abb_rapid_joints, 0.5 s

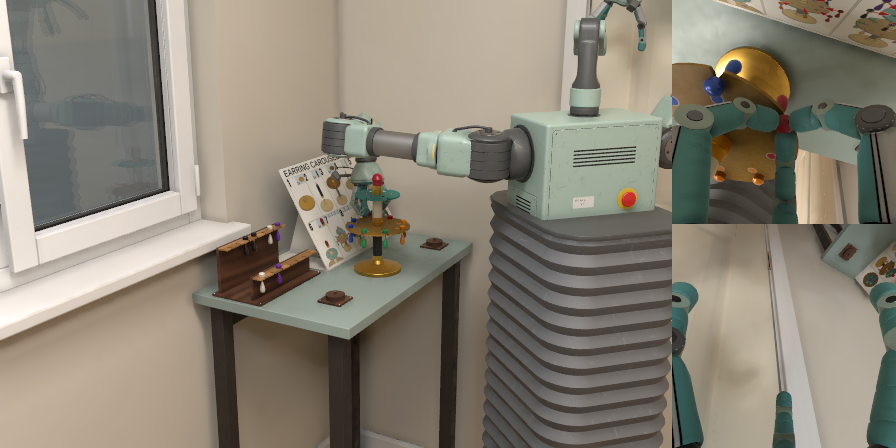R joints 2 146 75 101 -80 132 155, 206 -160 616, 42 0 -91, 65 70 30, 142, tips 0 -82 147, 71 41 147, -71 41 147. L joints 94 49 -99 83 -118 113 -5, 508 346 127, -18 0 -98, 98 -2 -18, 10, tips 0 13 132, 12 -6 132, -11 -5 132. Torso joints 393. Base. Camera -1546 959 729, 93 -24 -28, -25 -97 -2
T_ROB_R: MoveAbsJ [2.4,146.1,74.9,100.8,-79.5,131.6,154.7], vmax, fine, tool0;
T_ROB_R: g_MoveTo 142.1;
T_ROB_R: Set_thumb [0.0,-81.8,146.7];
T_ROB_R: Set_index [70.7,40.8,146.7];
T_ROB_R: Set_middle [-70.7,40.8,146.7];
T_ROB_L: MoveAbsJ [93.9,49.3,-99.4,83.4,-118.1,112.8,-4.7], vmax, fine, tool0;
T_ROB_L: g_MoveTo 9.8;
T_ROB_L: Set_thumb [0.0,13.3,131.7];
T_ROB_L: Set_index [12.1,-6.3,131.7];
T_ROB_L: Set_middle [-10.7,-4.7,131.6];
Set_torso [392.9];
Set_base [0.0,0.0,0.0];

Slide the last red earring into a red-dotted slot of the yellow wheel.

T_ROB_L: MoveAbsJ [93.5,50.8,-99.1,86.4,-118.3,112.6,-3.0], vmax, fine, tool0;
T_ROB_L: g_MoveTo 0.0;
T_ROB_L: Set_thumb [0.0,8.3,128.6];
T_ROB_L: Set_index [4.3,-0.6,125.9];
T_ROB_L: Set_middle [-4.4,-1.2,127.6];
